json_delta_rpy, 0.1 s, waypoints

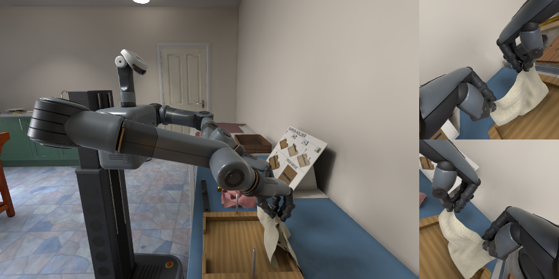R 608 -378 173, 24 15 -96, 88 38 28, 0, tips 15 34 122, 24 48 124, 6 52 123, -13 48 121. L 597 -266 172, 26 -12 -96, -93 23 -28, 0, tips 16 -32 122, 23 -46 123, 6 -51 123, -13 -48 121. Base. Camera 460 -875 502, -6 97 -25, 100 6 0

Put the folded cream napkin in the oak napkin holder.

{"right": {"position": {"x": -34.0, "y": -4.7, "z": -29.0}, "rotation": {"roll": -0.6, "pitch": 2.2, "yaw": 0.4}, "thumb": {"thumb_x": 4.6, "thumb_y": 26.3, "thumb_z": -11.2}, "index": {"index_x": -1.2, "index_y": -18.4, "index_z": -9.5}, "middle": {"middle_x": 0.0, "middle_y": -6.1, "middle_z": -3.1}, "ring": {"ring_x": -0.4, "ring_y": 1.1, "ring_z": 0.2}}, "left": {"position": {"x": -34.5, "y": -4.7, "z": -27.7}, "rotation": {"roll": 0.5, "pitch": 2.0, "yaw": 0.1}, "grip": 0.01, "thumb": {"thumb_x": 4.6, "thumb_y": -26.7, "thumb_z": -10.3}, "index": {"index_x": -1.1, "index_y": 15.8, "index_z": -7.8}, "middle": {"middle_x": 0.0, "middle_y": 6.4, "middle_z": -3.3}, "ring": {"ring_x": -0.5, "ring_y": -0.6, "ring_z": 0.0}}}
